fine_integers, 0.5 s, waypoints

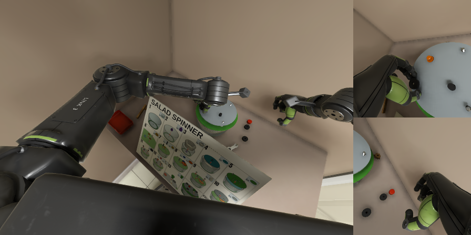R 455 -349 165, 0 0 -100, 100 0 0, 30, tips 16 16 107, 16 77 108, 6 44 75, -10 40 66, -21 40 59. L 476 -56 141, 1 -1 -100, -98 -22 0, 31, tips 15 -24 124, 24 -69 125, 7 -70 126, -10 -40 66, -21 -39 60. Base. Head 9 56. Camera 93 8 603, 55 9 -83, 15 -99 0
45458,-34890,16461,-22158,-22234,-44,2954,1563,1616,10682,1596,7737,10756,610,4403,7468,-975,4039,6613,-2107,3954,5921,47586,-5637,14115,24511,-19617,152,3116,1537,-2362,12447,2422,-6947,12517,656,-7008,12562,-1022,-4042,6586,-2108,-3892,5975,0,0,0,1498,9781

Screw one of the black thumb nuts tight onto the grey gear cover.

45488,-34853,16497,-22165,-22243,-51,2845,1619,1687,10690,1539,7791,10720,632,4342,7512,-985,4061,6477,-2172,3947,5971,47466,-5661,14023,28622,-12897,42,3107,1532,-2372,12447,2421,-6938,12517,654,-7001,12565,-1028,-4055,6596,-2076,-3880,5968,0,5,-2,1502,9780
